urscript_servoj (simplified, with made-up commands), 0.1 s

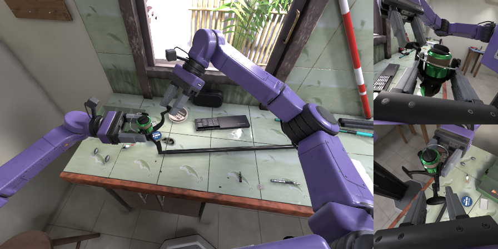R joints 81 27 116 78 82 114 -102, 503 -14 289, -36 60 -71, 86 51 0, 38. L joints 53 55 119 101 139 73 -109, 457 70 255, -21 -98 1, -98 21 1, 62. Torso joints 705. Base. Head -9 50. Camera 126 -11 656, 63 -10 -77, -15 -99 0
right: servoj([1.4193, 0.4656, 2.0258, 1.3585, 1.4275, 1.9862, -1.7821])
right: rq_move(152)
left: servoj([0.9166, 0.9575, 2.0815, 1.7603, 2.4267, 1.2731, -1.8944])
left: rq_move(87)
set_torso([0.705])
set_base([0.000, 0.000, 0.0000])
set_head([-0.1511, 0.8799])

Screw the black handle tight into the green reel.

right: servoj([1.4134, 0.4672, 2.0316, 1.3603, 1.4299, 1.9774, -1.7763])
right: rq_move(113)
left: servoj([0.9190, 0.9585, 2.0793, 1.7635, 2.4237, 1.2702, -1.8872])
left: rq_move(114)
set_base([0.000, 0.000, 0.0001])
